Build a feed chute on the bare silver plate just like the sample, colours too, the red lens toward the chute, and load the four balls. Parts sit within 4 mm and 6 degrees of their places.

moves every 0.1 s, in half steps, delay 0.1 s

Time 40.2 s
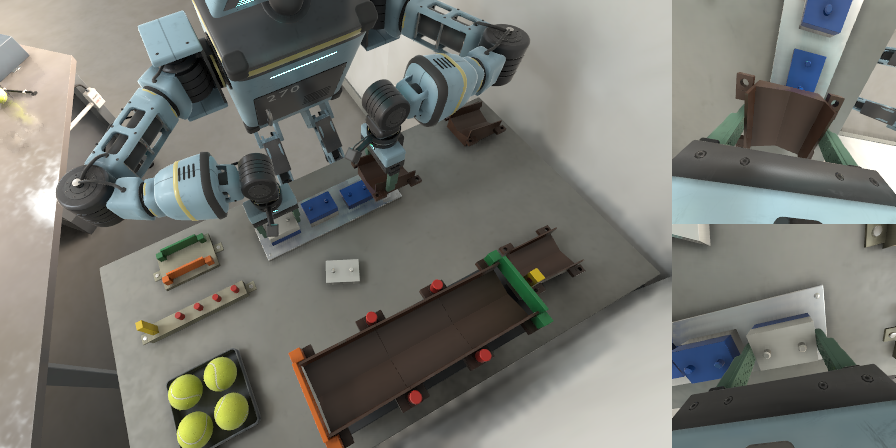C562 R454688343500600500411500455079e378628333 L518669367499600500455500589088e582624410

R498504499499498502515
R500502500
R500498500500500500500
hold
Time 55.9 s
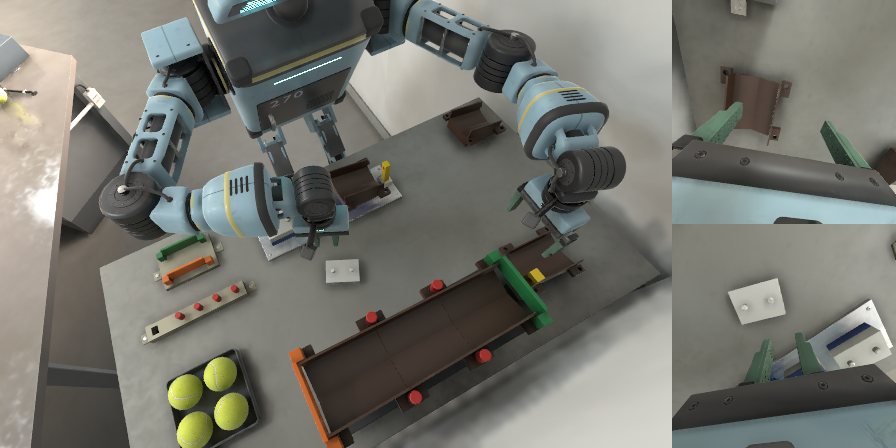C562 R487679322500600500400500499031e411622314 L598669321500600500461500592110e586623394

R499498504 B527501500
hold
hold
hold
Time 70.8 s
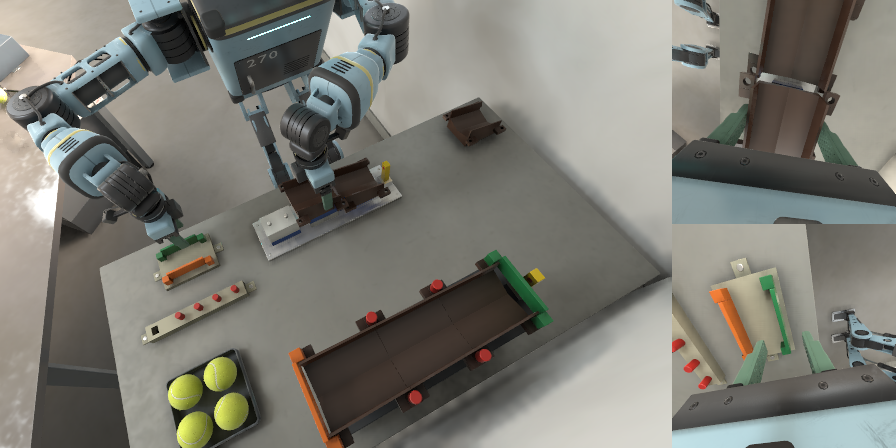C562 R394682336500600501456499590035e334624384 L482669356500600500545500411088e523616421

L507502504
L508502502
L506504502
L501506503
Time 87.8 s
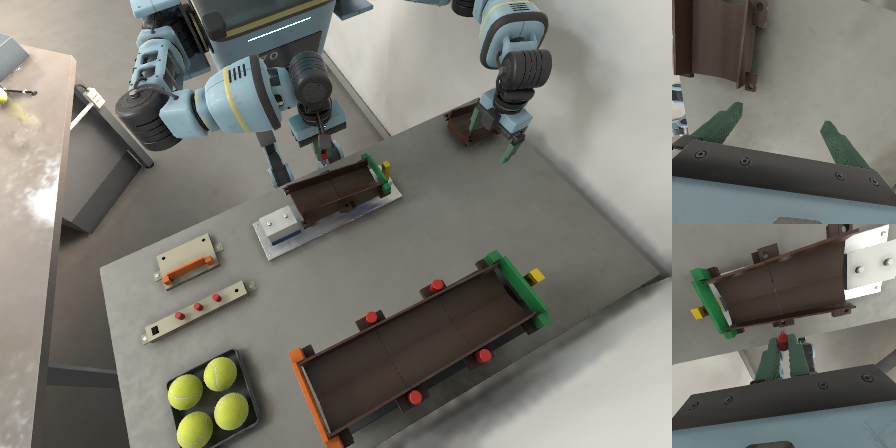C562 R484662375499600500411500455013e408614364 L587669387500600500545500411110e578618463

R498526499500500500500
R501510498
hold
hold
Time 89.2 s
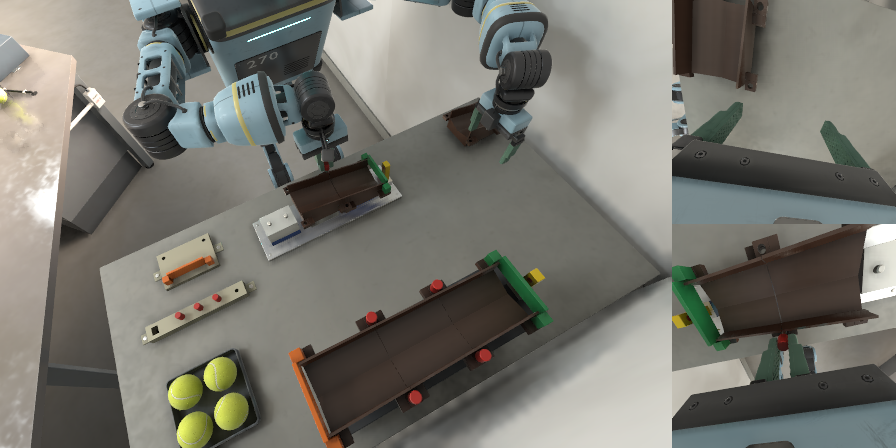C562 R484669374500600500411500455013e408617364 L587669387500600500545500411110e578618463

R500508500
R500510500
R500510500
R500510500
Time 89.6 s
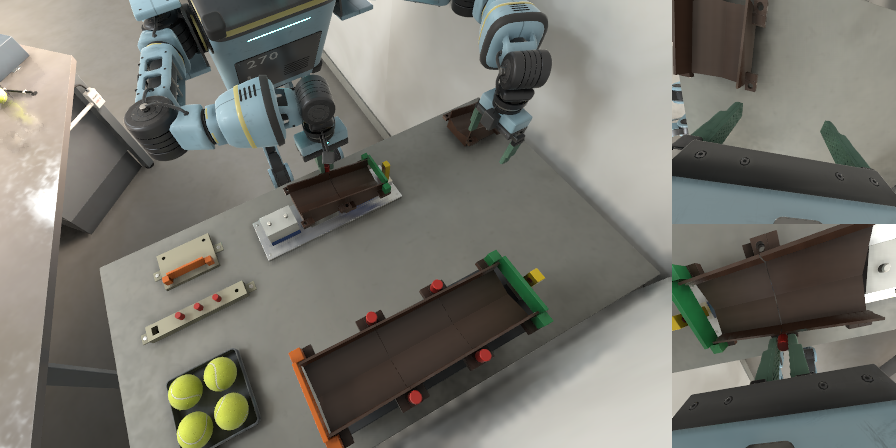C562 R484671375500600500411500455013e408618364 L587669387500600500545500411110e578618463

R500510500
R500510500
R500510500
R500510500
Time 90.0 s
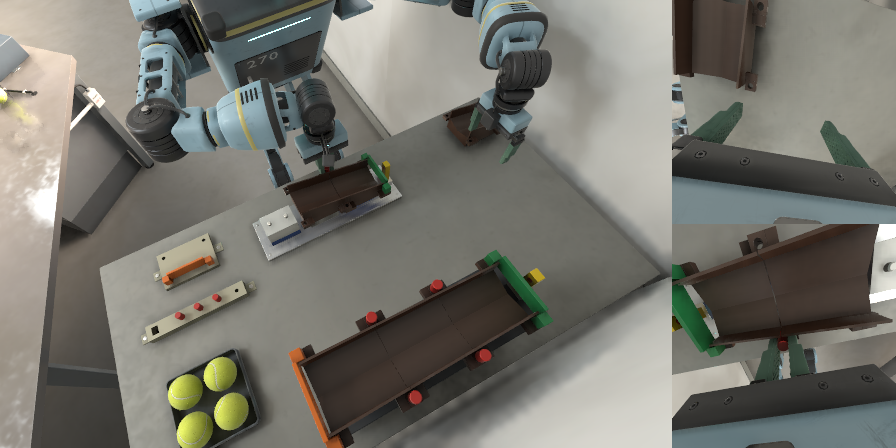C562 R484674375500600500411500455013e408619364 L587669387500600500545500411110e578618463

R500508500
hold
hold
R500502500500500500523 L511488505
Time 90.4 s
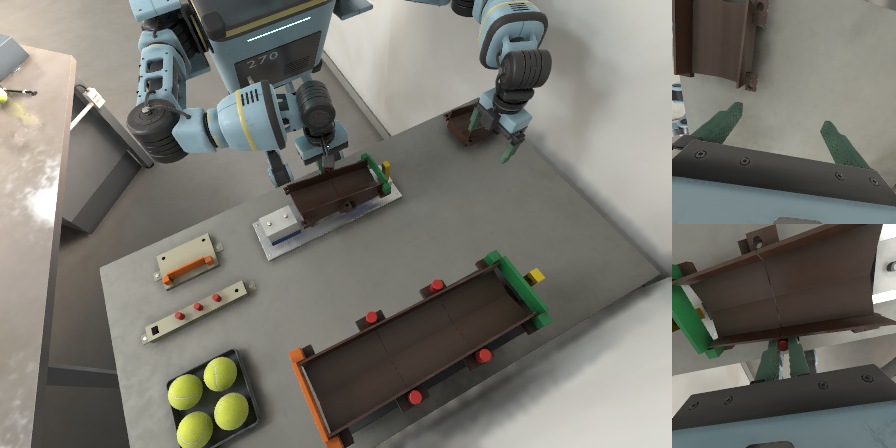C562 R484674375500600500411500455013e408620364 L587669387500600500545500411110e578618463

R500500500 L525476514
L544480526
R500498500 L554498534500502500500
L546514527
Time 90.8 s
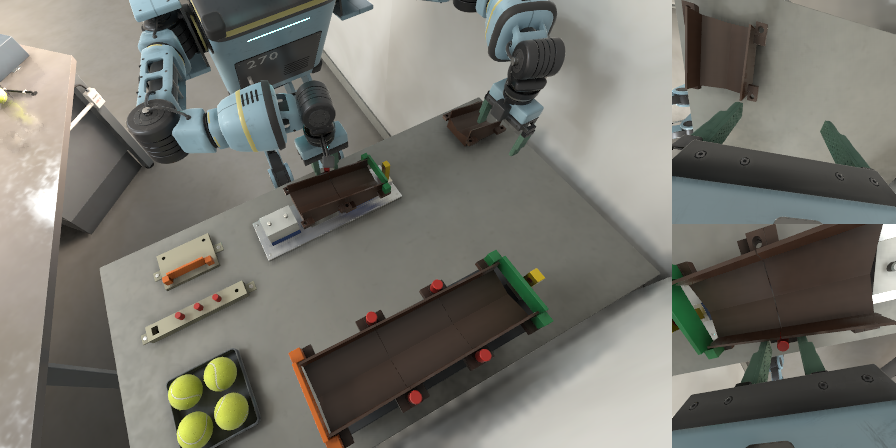C562 R484674375500600500411500455036e408620364 L595666392500600500545500411110e580617467

R500496500 L525522514
R500476500 L509516505
R497454497 L502506501
R481438481500508500500
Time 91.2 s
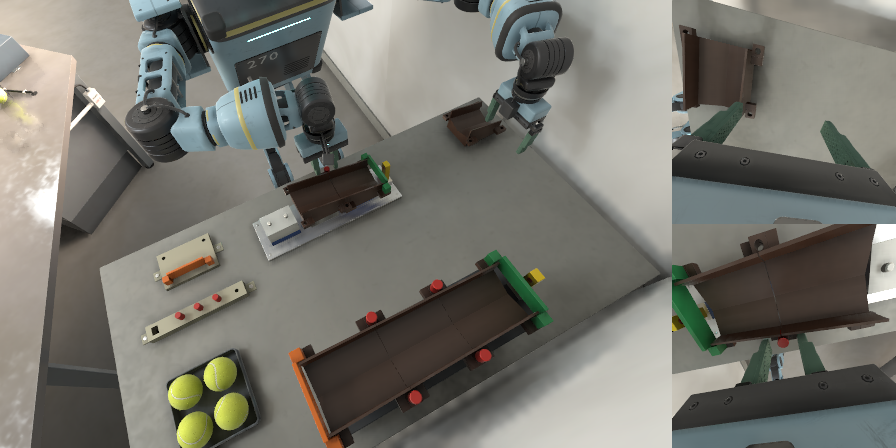C562 R484671374500600500411500455036e408619364 L598669394500600500545500410110e580619469

R459438462500520500500
R440456445502540501500
R430480436502558501500e430484495
R427494433500566500500
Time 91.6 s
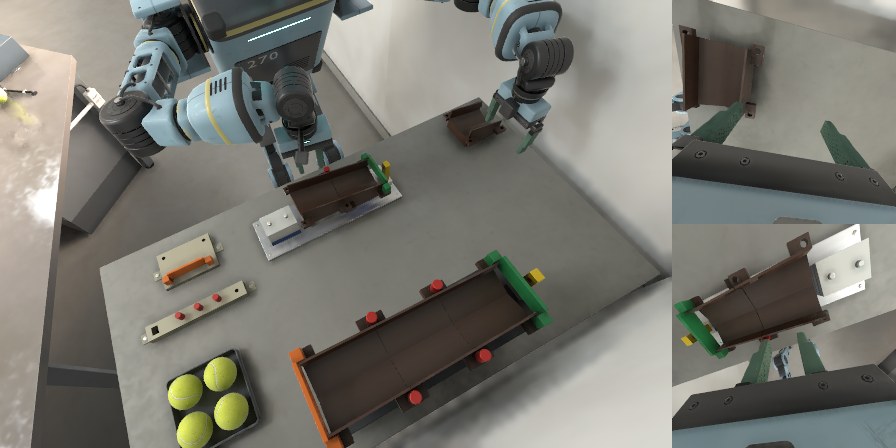C562 R473660364500600501402500482036e396612363 L598669394500600500545500410110e580619469

R427496433500568500500
R427500433500568500500
R427502431499568502500
R429508434501568503500
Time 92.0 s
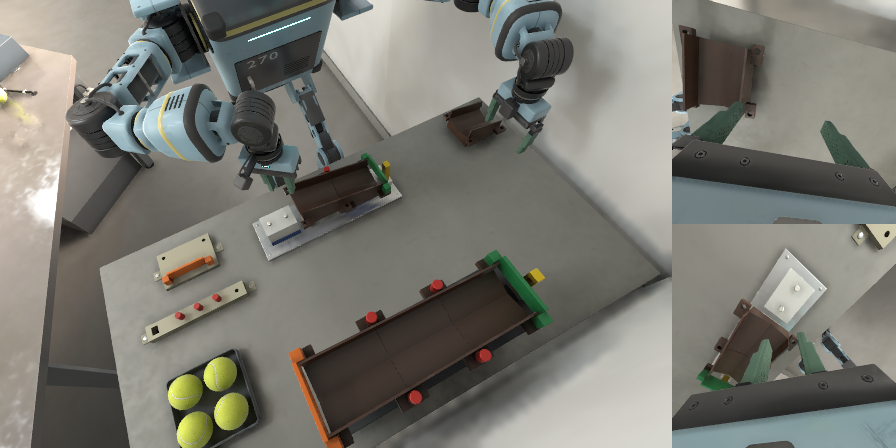C562 R457659349500600500406500533036e381613363 L598669394500600500545500410110e580619469

R430514434500568500500
R432528437500568500500
R436542442500568500500e455514509
R450560453500560500500e471518506
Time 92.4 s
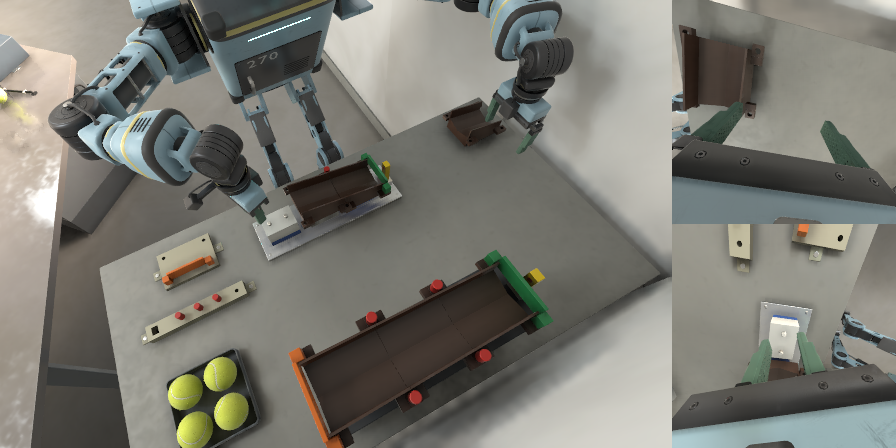C562 R442665335500600501435500576036e371616365 L598669394500600500545500410110e580619469

R465572466500550500500
R481564481500530500500
R492546493500512500500
R499520497
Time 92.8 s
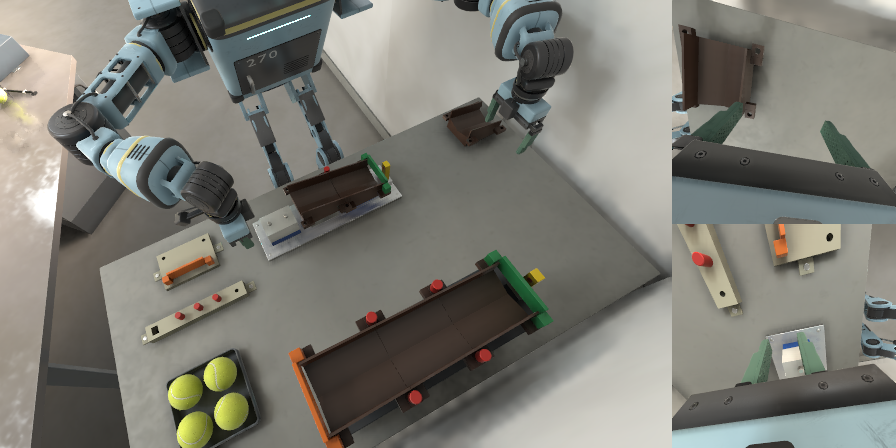C562 R437677331500600501455499589036e368620365 L598670394500600500545500410110e580618469

hold
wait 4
R502498501
hold
hold
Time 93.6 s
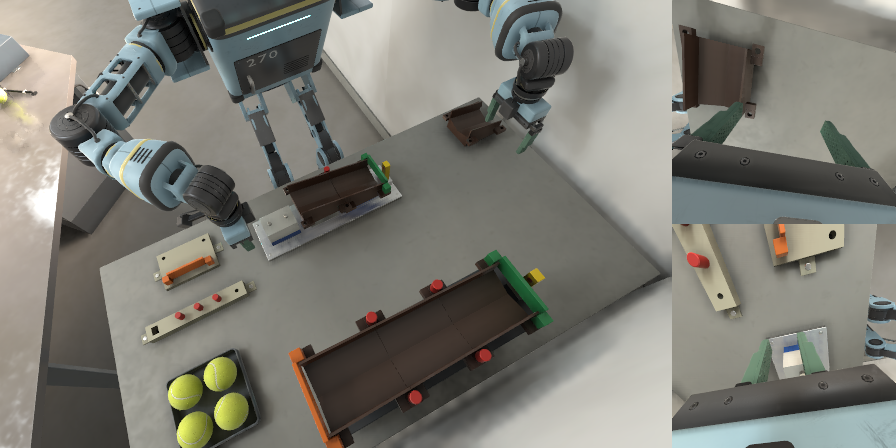C562 R437679330500600501455500589036e368621365 L598669394500600500544500410110e580618469

hold
B502498500
B505493500
B509486500
B514479500
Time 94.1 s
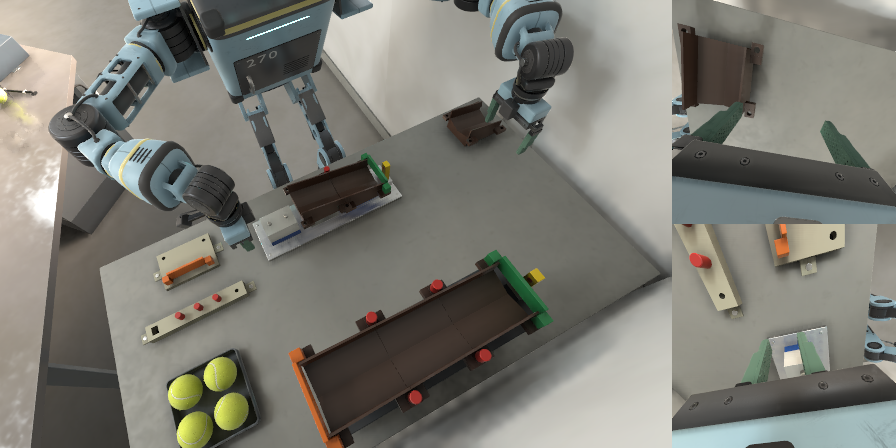C562 R436678329500600500455500589036e367621362 L598669392500600500545500410110e579618466

R497502497500502500500 B518473500
B520470500
R498502499500500500500 B522468500
B522467499
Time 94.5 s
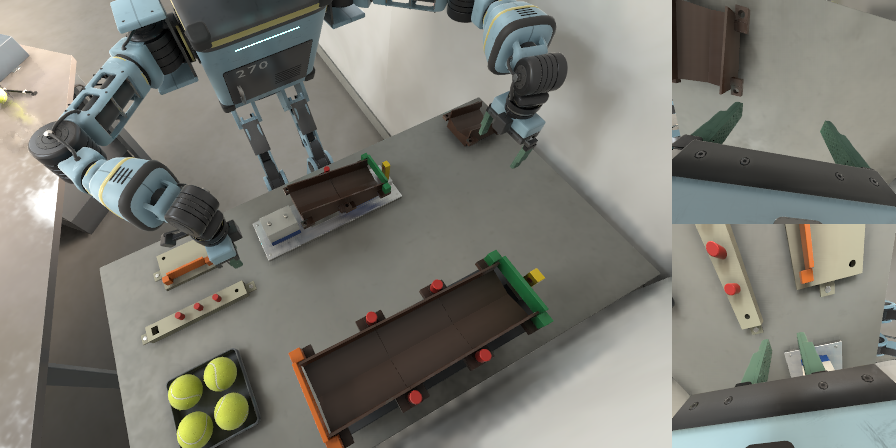C562 R429679316500600500456500590036e359621349 L590669379500600500544500410110e571618452

B521468499
B518472500
B515477500
B511484500
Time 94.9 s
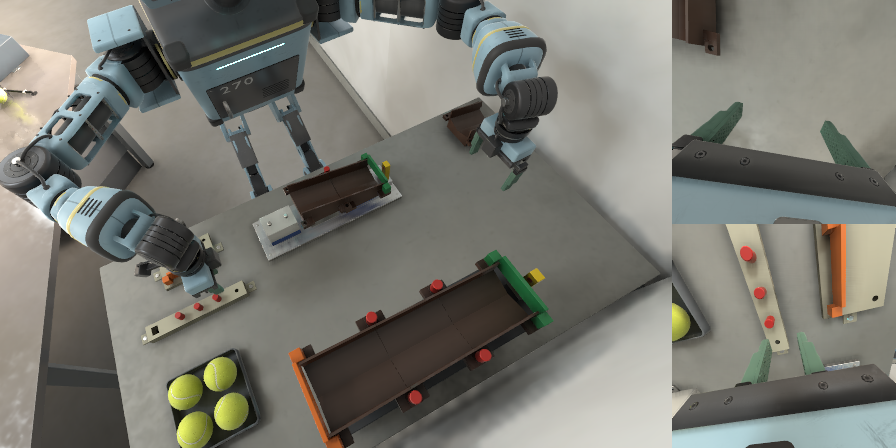C562 R420679302500600500456500590036e351621336 L582669365501600500544500410110e563618439

B507491500
hold
hold
hold
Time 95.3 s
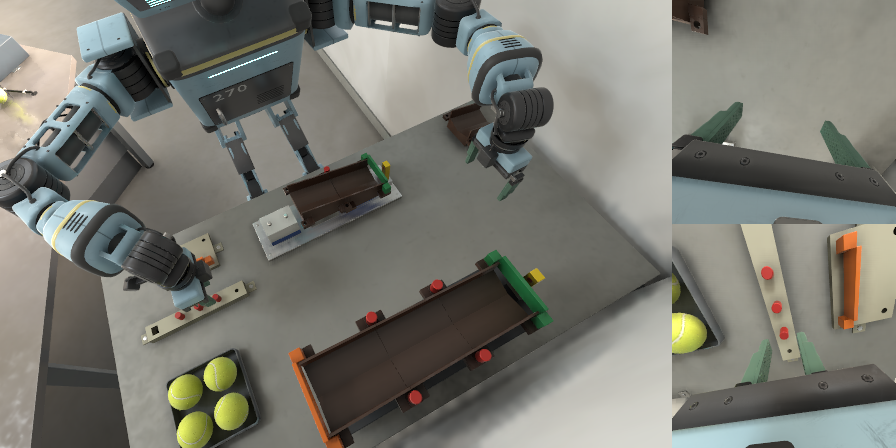C562 R419679298500600500456500590036e350621334 L580669361500600500544500410110e562618437

hold
hold
hold
hold
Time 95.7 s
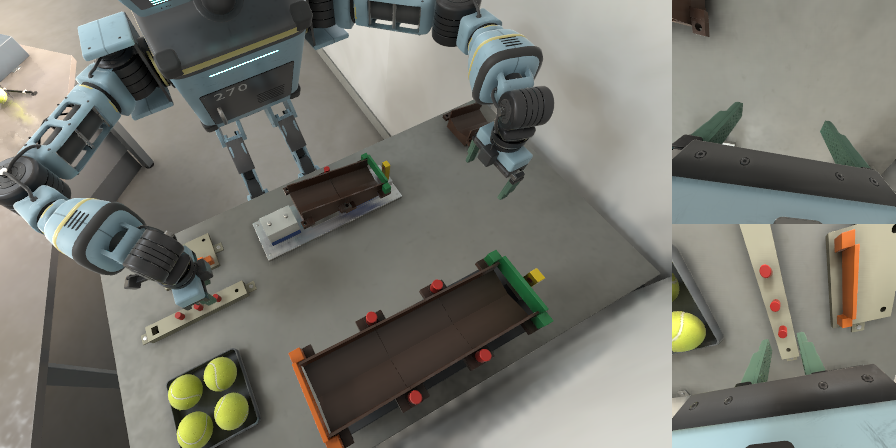C562 R419679299500600500456500590036e350621334 L580669362500600500544500410110e562618437

R506504502 L503488518
R510510501500498500500 L509476538
R506514500 L517476566
R503514499 L522484591
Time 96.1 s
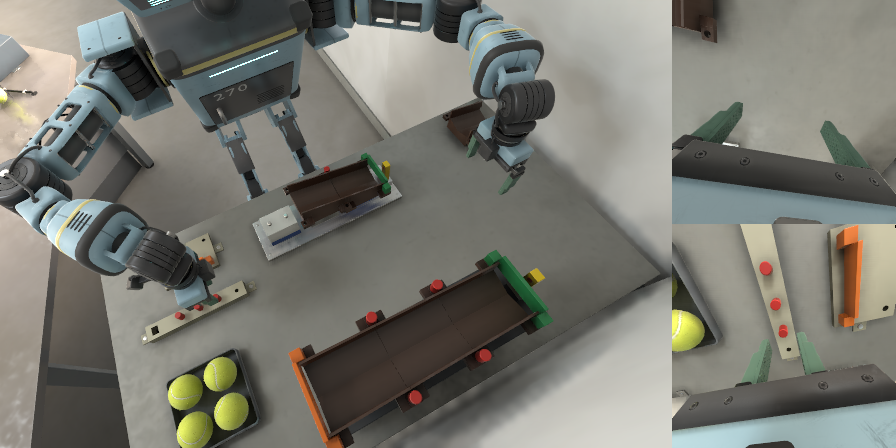C562 R420680299500600500455500589036e351622333 L582666367501600500544500410110e565617445

R500510500 L524490606
L525494608
R500500500 L524498610
L524500610
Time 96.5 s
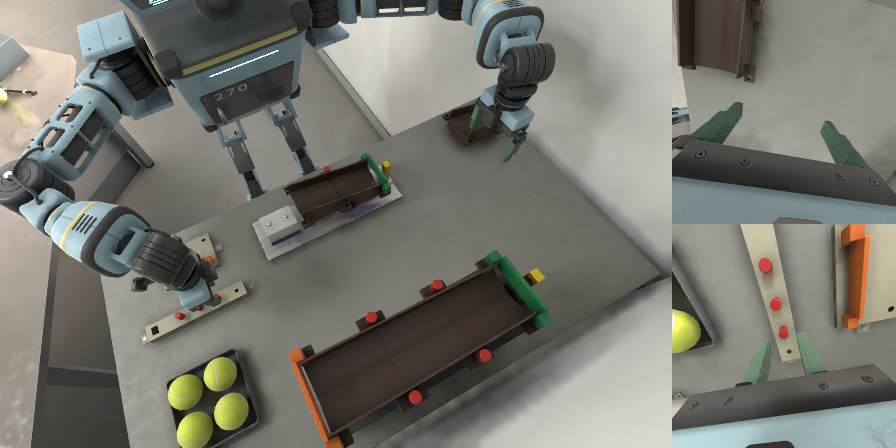C562 R420682299500600500455500589036e351623333 L587664390501600500544499410110e569618468

L524504610
L525508608
L523516600502498501500
L520526584
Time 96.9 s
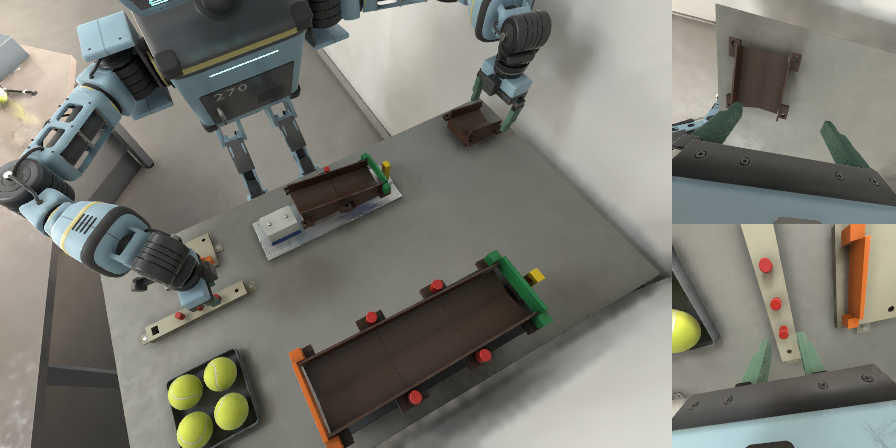C562 R420682299500600500455500589036e351623333 L591665411501600500544499410110e568620484

L511532552
L505532518
L501520503
L500508500
